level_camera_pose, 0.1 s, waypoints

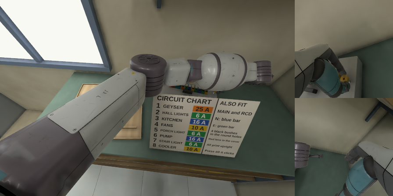R 564 213 244, 0 100 0, 54 0 84, 119, tips 21 -14 152, 30 130 154, 6 130 155. L 429 515 475, -1 100 1, 23 1 -97, 8, tips 21 -38 153, 23 -77 155, 9 -55 78. Base. Head 3 52. Camera 622, 0 79 62, 100 0 0
R641553311500600500554500584119t500500500i500500500m500500500 L607629369499600501523501403008t500500500i500500500m500500500 B500500500 E500500

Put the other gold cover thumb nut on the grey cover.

L607629369500600501523501403000t502485496i502515495m500501501 E497500
